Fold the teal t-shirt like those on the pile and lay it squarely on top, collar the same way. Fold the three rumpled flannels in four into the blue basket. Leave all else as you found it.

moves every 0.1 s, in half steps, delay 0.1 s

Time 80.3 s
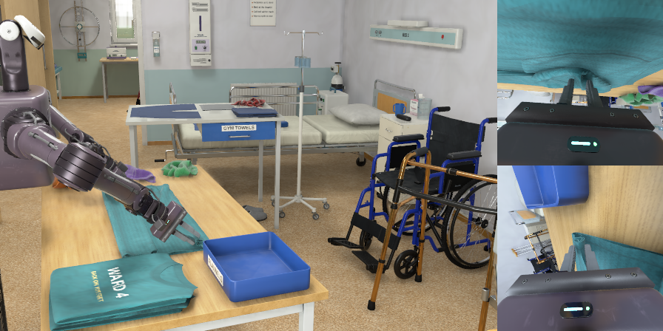C516 R459666630572565527439576478024e403584540 L393664740566571525465500594026e291582772

hold
hold
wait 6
R488498496499500502500 L495494496499502502500
R473498489497500508500 L488486493498502506500
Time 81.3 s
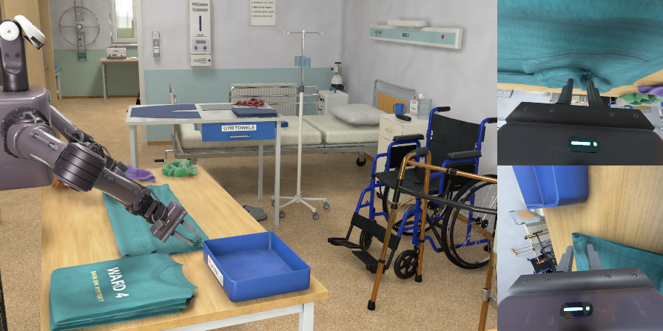C516 R459666630572565527439576478026e403584540 L393664740566571525465500594026e291582772

R463496486495500513500 L487480490496502512500
R461494485494500518500 L492476494494502518500
R463496486494500521500 L500472500493502522500
R464492487493500522500e508484509 L508468503492502527500
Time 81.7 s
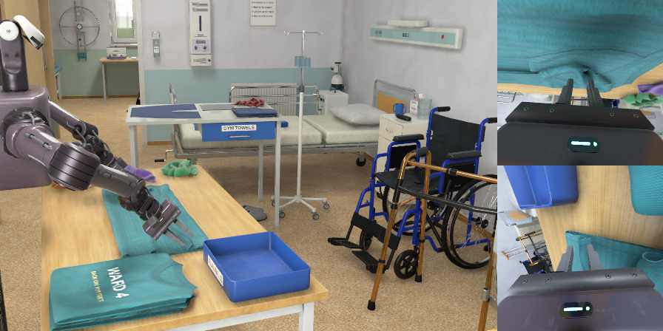C516 R452665628565572524433570475026e401583538 L391660739560577521467500594026e292581772

R464486487490500525500e519482512 L515462504491502531500
R469482488489502527500e524482521 L516462505490502533500
R477480490491504528500e527476527 L515466504491502531500
R483472492491504531500e526474528 L513472503492504527500
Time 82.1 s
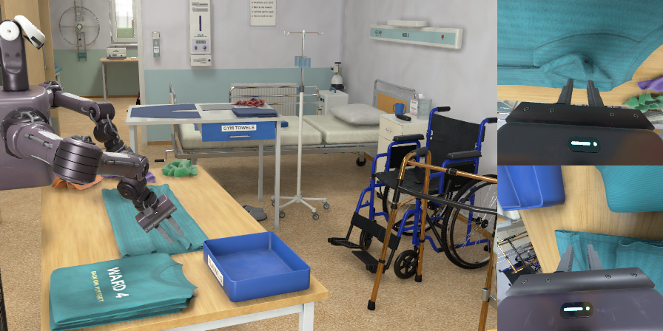C516 R445663625551584519421554471026e403580540 L394653740543589514469500595026e307577775

R487464495490506533500 L513474503493504525500
R488458496490508533500 L512474504493504525500e558468494
R488454496491506531500e525466533 L512478504491504524500e554462489
R490458497493506525500e518460529 L510482503495504519500e545468492
